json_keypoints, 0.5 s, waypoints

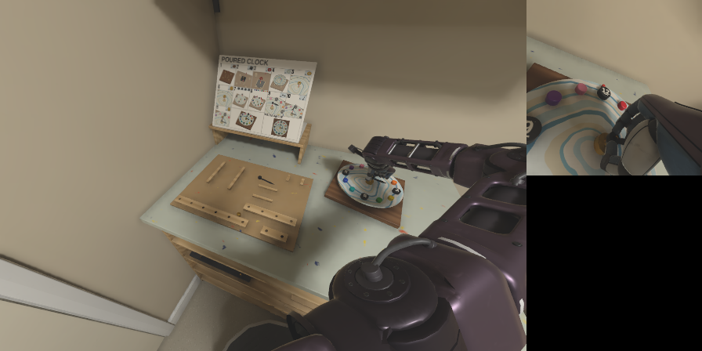R 282 -649 66, 0 -2 -100, -9 -100 2, 4, tips 14 27 90, 15 50 92, 5 38 53, -9 36 47, -18 35 42. Base. Head -34 44. Camera 118 -50 532, 60 -40 -69, -56 -83 0
{"arm": {"points": [281.3, -646.1, 185.8, 282.7, -636.9, 65.6, 280.5, -661.0, 66.2], "thumb": [13.8, 27.1, 89.6], "index": [15.0, 50.3, 91.5], "middle": [5.3, 37.6, 52.9], "ring": [-8.7, 36.0, 47.1], "little": [-18.5, 35.5, 42.4]}, "base": [0.0, 0.0, 0.000], "head": [-0.591, 0.760]}

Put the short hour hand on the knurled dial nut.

{"arm": {"points": [281.8, -645.8, 184.9, 283.0, -640.8, 64.6, 279.8, -660.5, 65.4], "thumb": [14.9, 38.5, 83.7], "index": [18.0, 37.5, 83.6], "middle": [5.3, 37.6, 52.8], "ring": [-9.0, 35.3, 47.1], "little": [-18.1, 35.5, 42.3]}, "base": [-0.1, -0.1, 0.000]}
